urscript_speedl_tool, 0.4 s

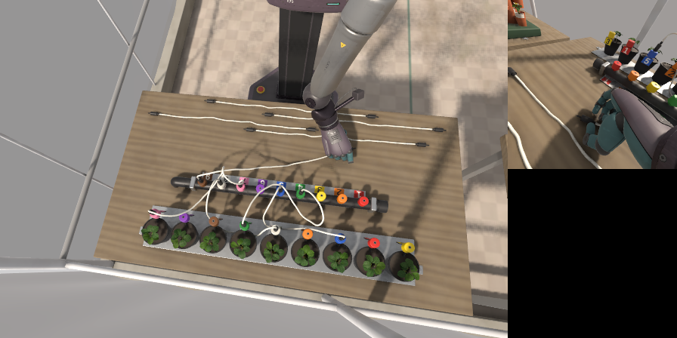R 238 898 356, 36 93 8, 22 0 -98, 9, tips 17 30 107, 18 64 107, 6 44 74, -10 40 66, -21 39 60. Base. Camera 909, -7 95 32, 100 7 0

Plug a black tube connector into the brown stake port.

speedl(in_tool([-0.007, 0.000, 0.028, 0.00, 0.00, 0.00]), a=5)
rq_move(230)
set_thumb([0.000, 0.000, 0.000])
set_index([0.000, 0.000, 0.000])
set_middle([0.000, 0.000, 0.000])
set_ring([0.000, 0.000, 0.000])
set_little([0.000, 0.000, 0.000])
set_base([0.000, 0.000, 0.000])
